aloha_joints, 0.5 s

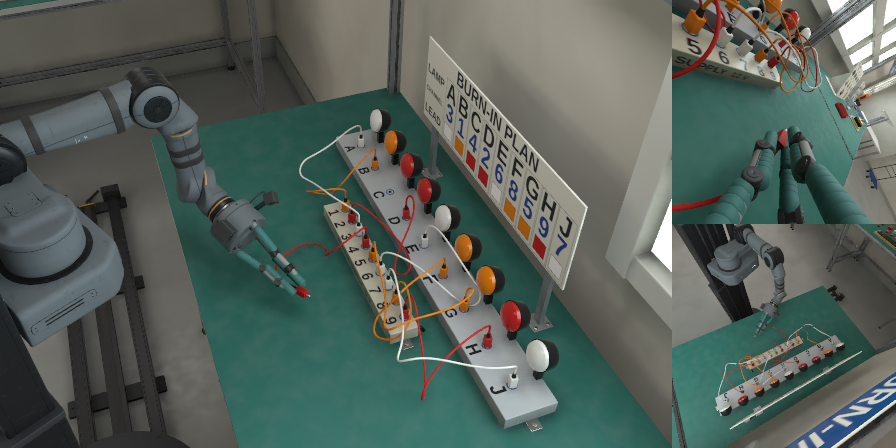R joints -85 99 80 95 97 -80 100, 424 -203 874, 6 -93 -36, 16 -35 92, 17. Torso joints 816. Base. Camera -202 -961 1945, 51 52 -68, 71 -71 -2
[-1.491, 1.736, 1.394, 1.659, 1.691, -1.391, 1.740, 0.13, 0.816, 0.000, 0.000, 0.000]

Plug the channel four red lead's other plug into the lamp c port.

[-1.526, 1.761, 1.338, 1.867, 1.458, -1.732, 1.430, 0.06, 0.817, 0.000, 0.000, 0.000]
